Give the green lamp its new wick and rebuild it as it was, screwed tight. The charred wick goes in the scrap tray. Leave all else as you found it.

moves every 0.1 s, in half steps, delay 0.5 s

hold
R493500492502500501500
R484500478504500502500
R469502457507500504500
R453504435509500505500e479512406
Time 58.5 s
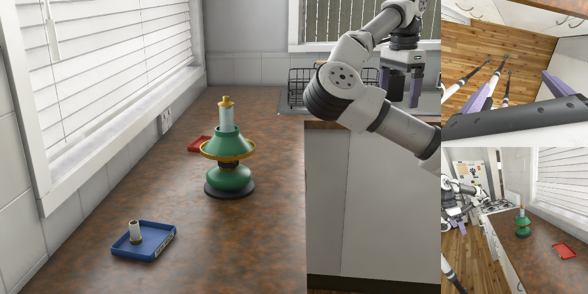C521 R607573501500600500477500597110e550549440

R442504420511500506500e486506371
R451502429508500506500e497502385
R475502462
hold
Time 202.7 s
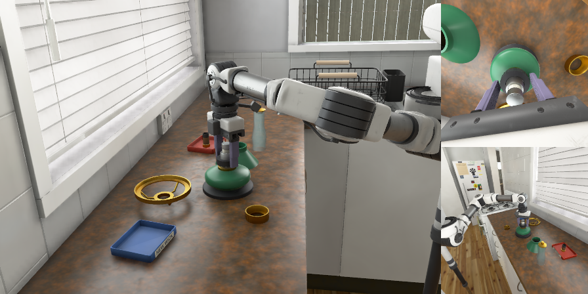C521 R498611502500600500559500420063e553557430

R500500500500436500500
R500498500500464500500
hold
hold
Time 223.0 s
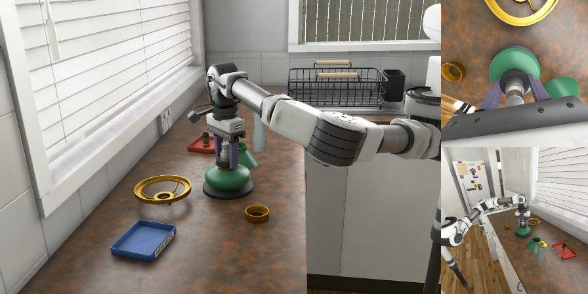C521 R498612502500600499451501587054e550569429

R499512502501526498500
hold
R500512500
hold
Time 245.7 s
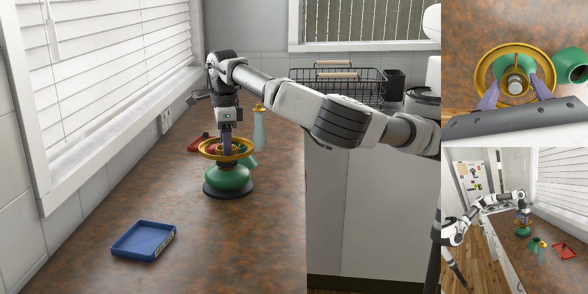C521 R498604502500600499481500598063e552561430

R500502500501392498500e502494501
R500500500500392500500e498504499
R500500500500392500500
R500500500500392500500e500502500
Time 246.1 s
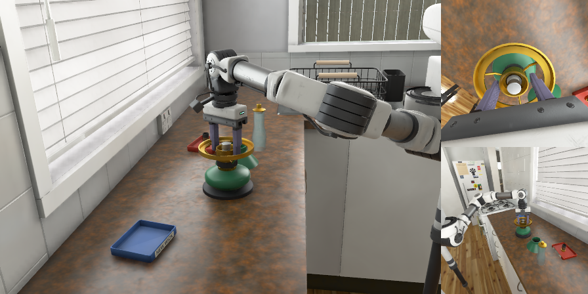C521 R498604502500600499418500557063e554555431

R500498500500392500500e498504499
R499500502500394500500
R500500500500394500500e501500498
R500500500500392500500e501502498
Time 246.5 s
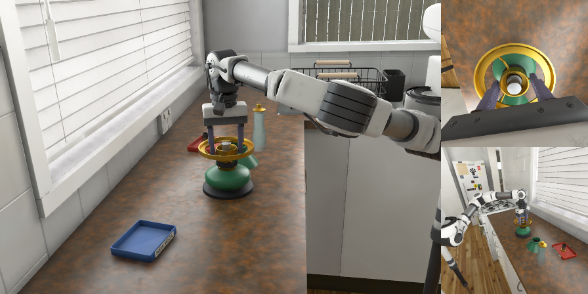C521 R498604502500600499401500483063e554555431

R500502500500392500500e496510498
R500500500500392500500e498504499
R500500500500392500500
R500500500500392500500e500500500
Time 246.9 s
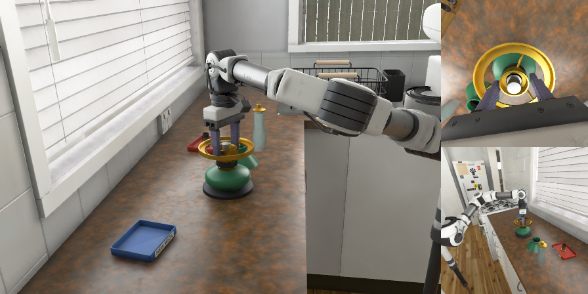C521 R498604502500600499442500419063e554554431

R500500500500392500500e498504499
R500500500500392500500e502496501
R500500500500392500500e500500500
R502500501500392500500
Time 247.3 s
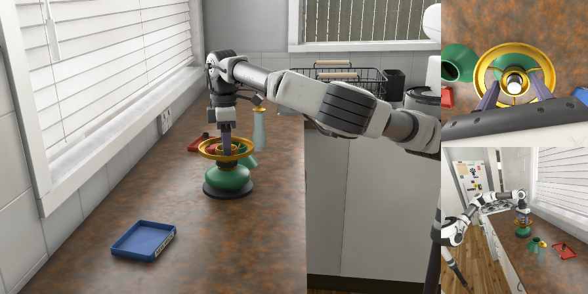C521 R498604502500600500516500401063e554555431

R500500500500392500500e504484505
R500500500500396500500e499500502
R500500500500414500500
R500502500501436498500e499500502
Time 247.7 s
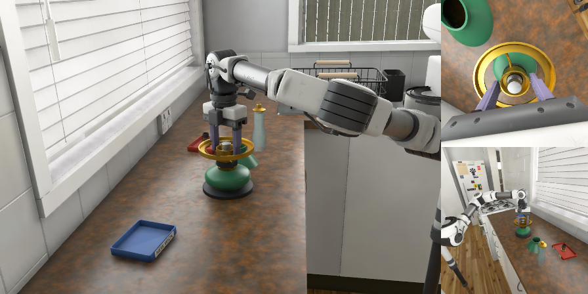C521 R498604502500600500581500441063e554554431

R500498500500466500500
R500500500500488500500
hold
R500500500500500500479
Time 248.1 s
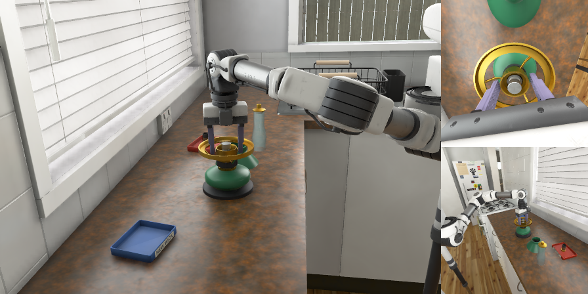C521 R498604502500600500599500512063e554553431

R500500500
hold
hold
hold
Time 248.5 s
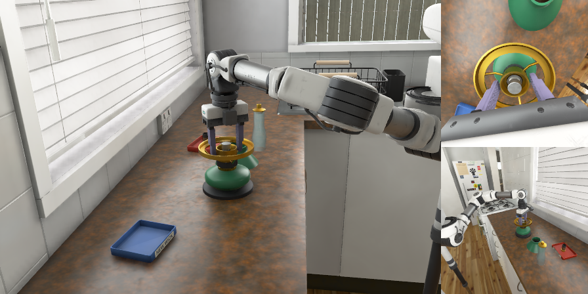C521 R498604502500600500594500534063e555553431

hold
R501502498500522500500
R499502497500548500500
R499502497500576500500
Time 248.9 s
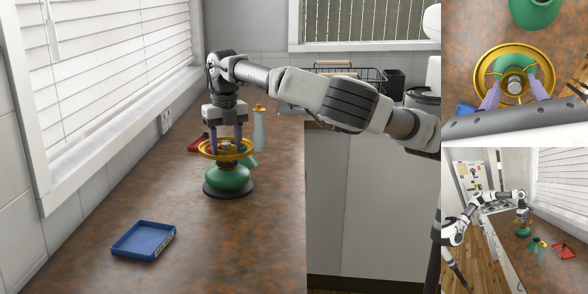C521 R498604502500600500594500534055e555553431

R499502497500596500500
R499502497500606500500
R499502497500608500500
R498502499500610500500
R496502498500610500500e488534498
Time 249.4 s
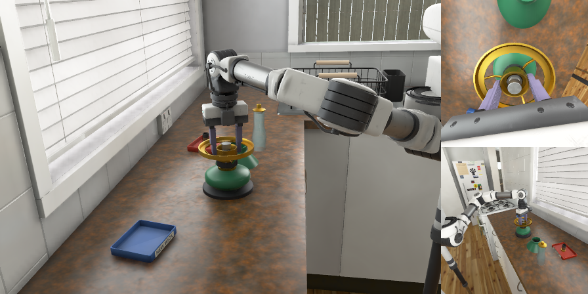C521 R498604502500600500599500512055e554554431

R496502498500608500500
R496502498500608500500e498508499
R498502499500610500500e503496499
R498502499500610500500
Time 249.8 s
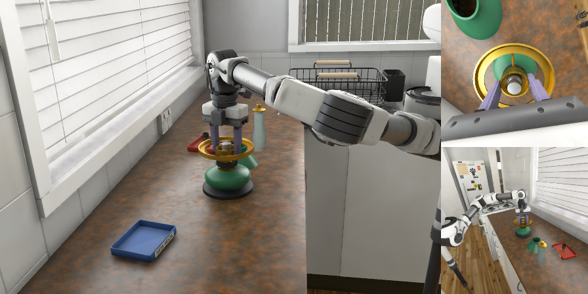C521 R499604502500600500580500441055e552559430

R498502499500608500500e501500498
R497502501502608501500e503494499
R497502501502608501500
R497502501502610501500e498508499
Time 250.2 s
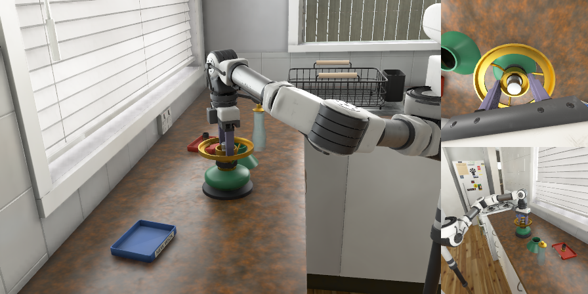C521 R498604502501600499515499401055e550564430

R497502501502610501500e503494499
R499502502502608501500
R499502502502608501500
R499502502502608501500e500500500
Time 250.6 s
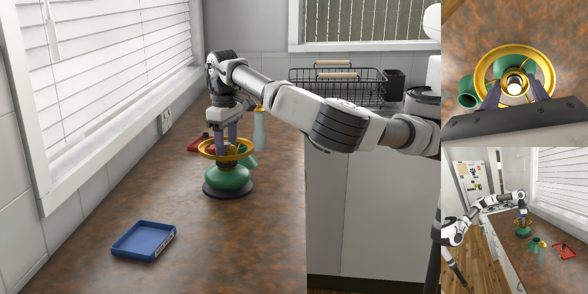C521 R498604502501600499441500419055e551563430

R499502502502608501500e503492499
R499502502502608501500
R501502503500610500500e501502498
R501502503501610498500e503496499
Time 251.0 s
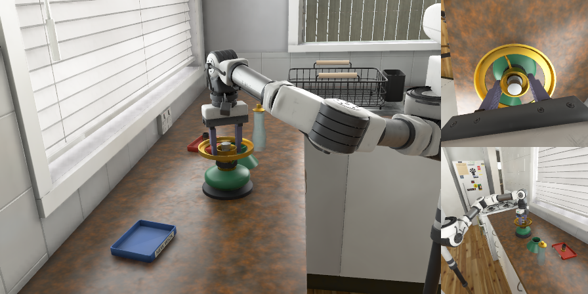C521 R498604502500600499401500484055e551563430

R502502501501608498500
R502502501500608500500e496512500
R502502501501608498500e503494499
R502502501501608498500
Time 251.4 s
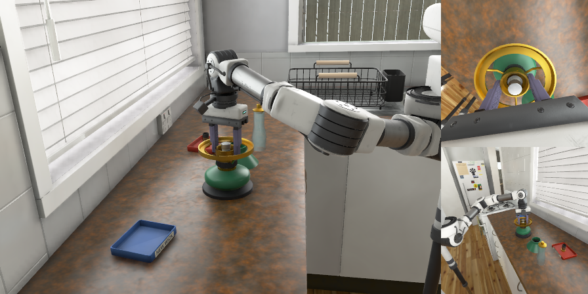C521 R498604502500600499419501558055e550564430

R502502501500608500500
R503502499500606500500
R503502499501588498500
R501502498500564500510
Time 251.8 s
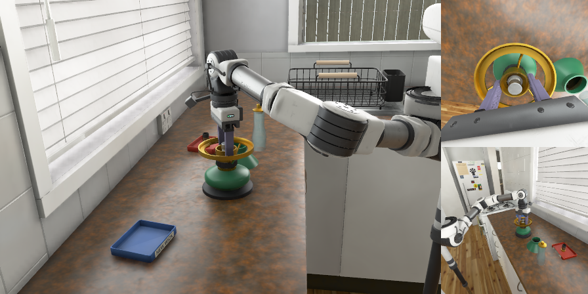C521 R498604502500600499483501599055e550565430

R501502498500534500508
hold
R501502498500502500500
hold
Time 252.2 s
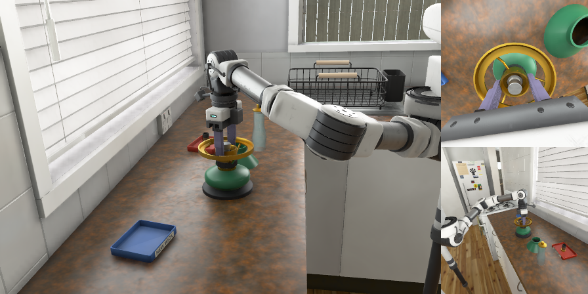C521 R498604502500600499556501583055e550566430

hold
R500498500500478500500
R500498500500452500500
R499498502500424500500
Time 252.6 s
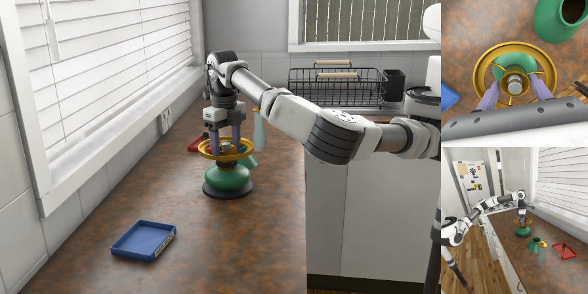C521 R498605502500600499572500569063e549569430

R499500502500404500500
R500500500500394500500e512468499
R500500500501392498500
R500500500500392500500
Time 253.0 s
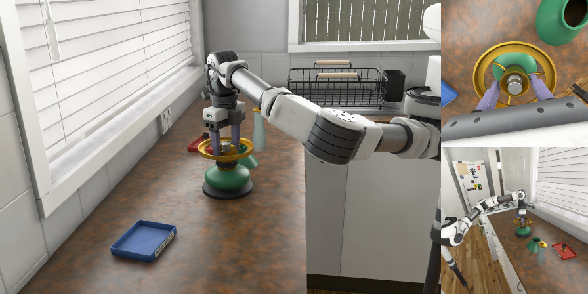C521 R498605502500600499565500576063e549568430

R500500500500392500500
R502500501500392500500
R502500501500392500500
R500500500500392500500
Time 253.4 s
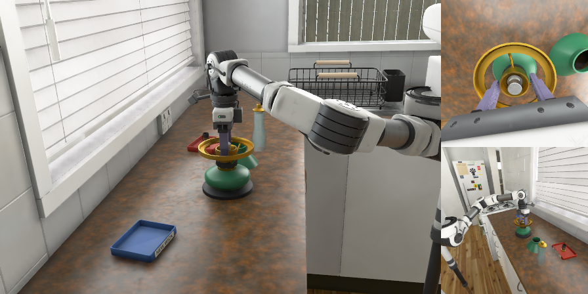C521 R498605502500600499502501600063e551564430

R500500500500392500500e503496499
R500498500502392501500
R499500502502394501500e501498498
R500500500500392500500e498504499
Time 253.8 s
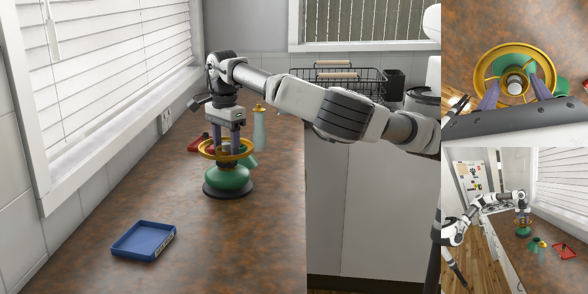C521 R498605502500600499431501572063e553558431

R500500500500392500500
R500500500500392500500e500502500
R500498500500392500500e498506499
R500502500501392498500
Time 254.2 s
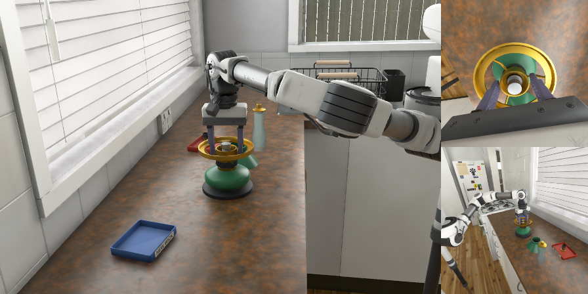C521 R498604502500600499400500503063e554555431

R500500500500392500500e501500498
R500500500500392500500e500500500
R500500500500392500500e498504499
R500500500500392500500e498504499
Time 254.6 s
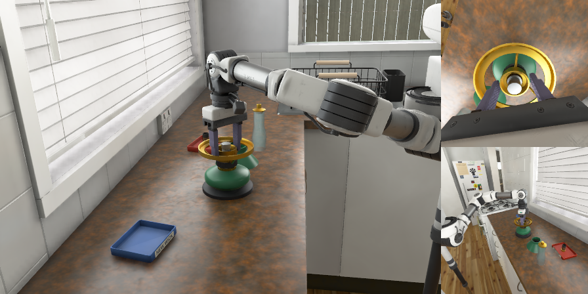C521 R498604502500600499427500432063e554554431

R500500500500394500500
R500500500500394500500e497504501
R500500500500392500500
R500502500500392500500e498498504
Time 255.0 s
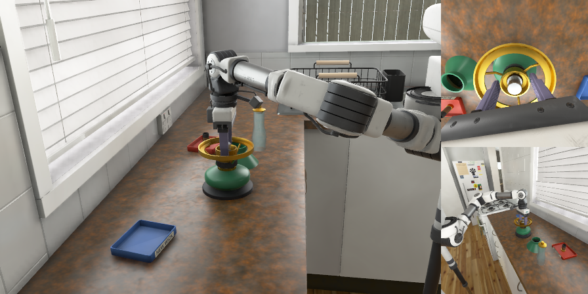C521 R498605502500600500496500400063e554555431

R500500500500392500500e497504501
R500500500500392500500
R500500500501396498500e507482504
R500498500500412500500
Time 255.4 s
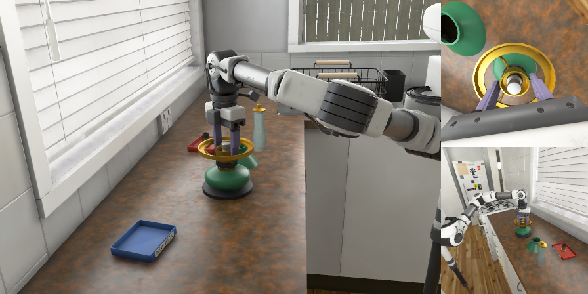C521 R498604502500600500567500426063e554555431

R500500500500436500500
R500500500500466500500
R500500500500488500500
hold
